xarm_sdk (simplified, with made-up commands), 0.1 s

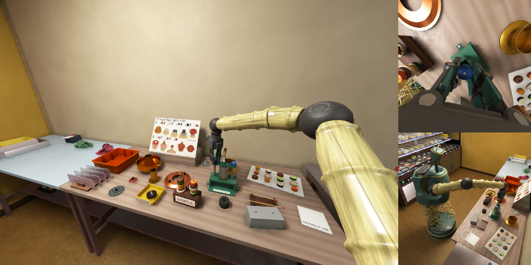R 897 -175 1006, 0 0 -100, 26 -96 0, 27. Base. Camera 143 -8 1452, 94 -8 -32, -8 -100 0
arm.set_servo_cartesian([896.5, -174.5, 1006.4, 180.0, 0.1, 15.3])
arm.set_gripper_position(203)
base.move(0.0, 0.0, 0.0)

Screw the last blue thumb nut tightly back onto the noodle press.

arm.set_servo_cartesian([895.9, -174.0, 1007.1, 179.5, -0.3, -12.3])
arm.set_gripper_position(158)
